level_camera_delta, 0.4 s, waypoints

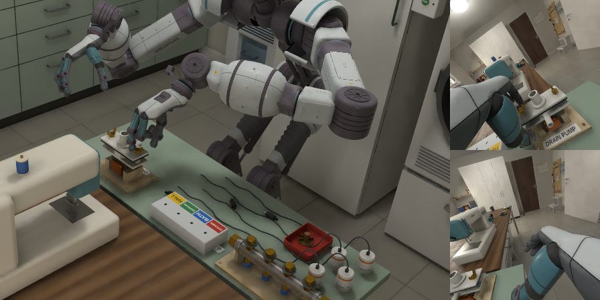R -314 1048 1847, 29 71 -64, -91 0 -40, 91, tips 21 2 153, 30 113 155, 6 113 155. L -116 1089 1630, -18 96 -19, 66 26 70, 39, tips 21 -18 153, 21 -100 154, 9 -54 93. Base. Camera 1211, 6 55 83, 99 -10 0

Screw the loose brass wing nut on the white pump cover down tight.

R500500500500500500501t500501500i500500500m500500500 L522501517500500500498t500500500i501504500m500500499 B500500500
